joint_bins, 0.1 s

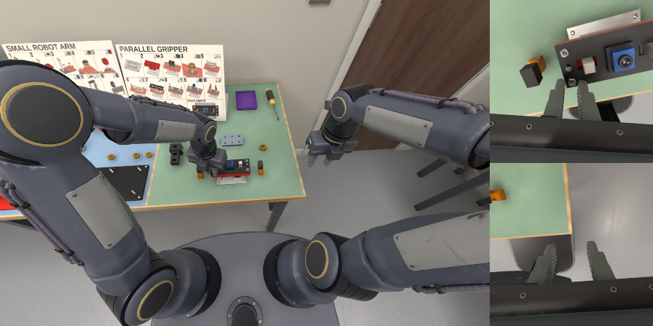R joints 13 1 16 119 -23 62 14, 337 -249 172, 0 0 -100, 0 -100 0, 40. L joints -33 31 -13 115 -18 43 17, 381 85 79, 0 0 -100, -33 -95 0, 16. Torso joints 432. Base. Head -4 58. Camera 40 -6 671, 53 -4 -85, -7 -100 0

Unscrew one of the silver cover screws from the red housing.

128 128 128 128 128 128 128 93 138 127 139 128 121 130 89 37 128 128 128 128 128 128
